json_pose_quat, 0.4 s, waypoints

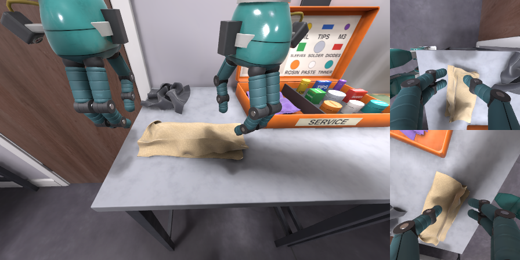R 386 -71 90, 0 0 -100, -91 -41 -1, 48, tips 0 -33 145, 12 32 147, -12 32 146. L 383 126 99, 0 0 -100, 100 -1 0, 30, tips 0 24 145, 12 -23 146, -12 -23 147. Base. Head 0 42. Camera 192 0 228, 74 0 -67, 0 -100 0
{"right": {"position": [0.386, -0.071, 0.090], "rotation": [0.003, -0.841, 0.541, -0.001], "gripper": 0.048, "thumb": [0.000, -0.033, 0.145], "index": [0.012, 0.032, 0.147], "middle": [-0.012, 0.032, 0.146]}, "left": {"position": [0.383, 0.126, 0.099], "rotation": [0.000, -0.711, -0.703, 0.000], "gripper": 0.030, "thumb": [0.000, 0.024, 0.145], "index": [0.012, -0.023, 0.146], "middle": [-0.012, -0.023, 0.147]}, "base": [0.000, 0.000, 0.000], "head": [0.001, 0.734]}

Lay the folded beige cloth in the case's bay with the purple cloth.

{"right": {"position": [0.397, -0.042, 0.082], "rotation": [0.001, -0.945, 0.326, -0.004], "gripper": 0.050, "thumb": [0.000, -0.034, 0.145], "index": [0.012, 0.033, 0.146], "middle": [-0.012, 0.033, 0.146]}, "left": {"position": [0.413, 0.142, 0.109], "rotation": [0.000, -0.711, -0.703, 0.001]}, "head": [-0.002, 0.734]}
